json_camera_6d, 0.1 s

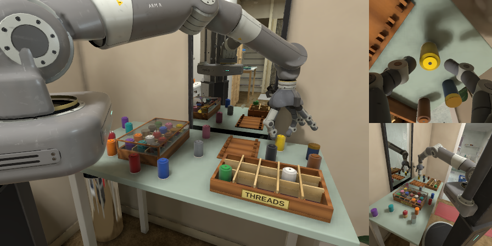R 381 38 808, 5 94 33, 96 -14 23, 44, tips 0 -35 176, 30 124 157, 0 33 178, -30 125 156. Base. Camera 375, -1 -95 -32
{"arm": {"position": [0.381, 0.038, 0.808], "rotation": [-0.264, -0.309, 0.914, 0.963, -0.136, 0.233], "gripper": 0.044, "thumb": [0.000, -0.035, 0.176], "index": [0.030, 0.124, 0.157], "middle": [0.000, 0.033, 0.178], "ring": [-0.030, 0.125, 0.156]}, "base": [0.000, 0.000, 0.000]}

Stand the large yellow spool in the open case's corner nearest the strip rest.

{"arm": {"position": [0.381, 0.045, 0.810], "rotation": [-0.264, -0.310, 0.913, 0.963, -0.139, 0.231], "gripper": 0.035, "thumb": [0.000, -0.031, 0.176], "index": [0.030, 0.124, 0.157], "middle": [0.000, 0.028, 0.178], "ring": [-0.030, 0.125, 0.156]}, "base": [0.000, 0.000, 0.000]}
